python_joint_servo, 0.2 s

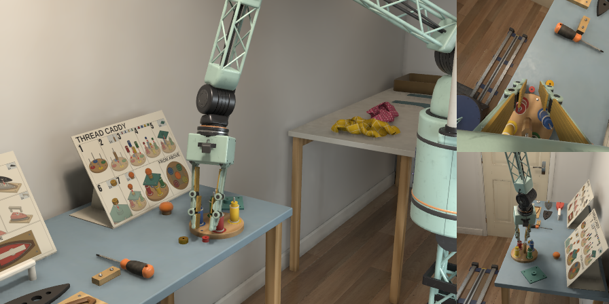R joints -45 56 108 67 19 51, 518 625 65, -11 31 -94, 94 34 0, 37. Torso joints 306. Base. Camera -423 1753 713, 58 -76 -29, -80 -60 -1
arm.servo_j([-0.779, 0.974, 1.882, 1.165, 0.334, 0.887])
arm.gripper.move(0.037)
torso.move(0.306)
base.move(0.000, 0.000, 0.000)

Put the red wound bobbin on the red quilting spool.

arm.servo_j([-0.781, 0.997, 1.875, 1.211, 0.328, 0.841])
